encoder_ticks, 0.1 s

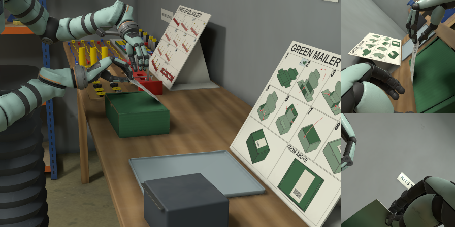R joints -2 8 -49 112 -72 -54 100, 402 -17 142, 87 11 -48, 49 -5 87, 0, tips 13 34 104, 18 42 105, 4 43 105. L joints 28 42 -25 107 97 -72 -12, 447 128 137, 10 -24 -97, -36 90 -26, 30, tips 13 -18 104, 18 -60 105, 4 -61 105. Torso joints 349. Base. Camera 284 -1376 446, 16 94 -29, 99 -17 0
2024,2143,1486,3318,1224,1438,3189,0,13,34,104,18,42,105,4,43,105,2364,2529,1763,3261,3148,1229,1917,30,13,-18,104,18,-60,105,4,-61,105,349,0,0,2048

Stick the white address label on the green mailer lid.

2012,2159,1469,3285,1142,1421,3294,0,15,41,102,17,36,102,4,41,104,2434,2493,1699,3222,3127,1195,1954,30,13,-18,104,18,-60,105,4,-61,105,349,0,0,2048
